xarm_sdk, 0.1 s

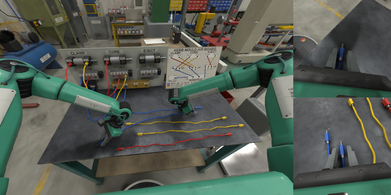R 534 -354 818, -3 -71 -70, -100 4 0, 26. L 394 197 819, -34 62 -71, 88 48 0, 26. Base. Head -6 44. Camera 138 -9 1364, 71 -7 -70, -10 -100 0
right.set_servo_cartesian([534.2, -354.3, 818.4, 179.8, -45.5, -92.1])
right.set_gripper_position(198)
left.set_servo_cartesian([393.7, 196.7, 818.6, 179.8, -44.9, 118.7])
left.set_gripper_position(197)
base.move(0.0, 0.0, 0.0)
head.move(-5.7, 44.0)

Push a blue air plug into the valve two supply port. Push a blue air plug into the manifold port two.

right.set_servo_cartesian([534.0, -354.3, 816.2, 179.8, -45.4, -92.1])
left.set_servo_cartesian([393.9, 196.8, 816.7, 179.8, -44.7, 118.8])
base.move(-0.1, -0.1, 0.0)
